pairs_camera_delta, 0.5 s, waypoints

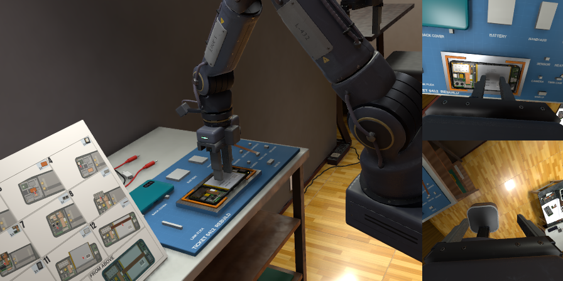R 402 -286 1314, 10 92 39, 82 -30 49, 110. L 27 71 1123, 10 92 39, 53 -38 76, 30. Base. Camera 557, -10 -91 -39

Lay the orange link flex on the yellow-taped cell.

R: position x=+1 y=+0 z=-1 rotation rx=+0.1 ry=-0.1 rz=+0.1 | L: position x=+41 y=-73 z=+173 rotation rx=+2.0 ry=+13.8 rz=+5.2 grip=-13 | base forward=+0 left=+0 turn_left=+0.0
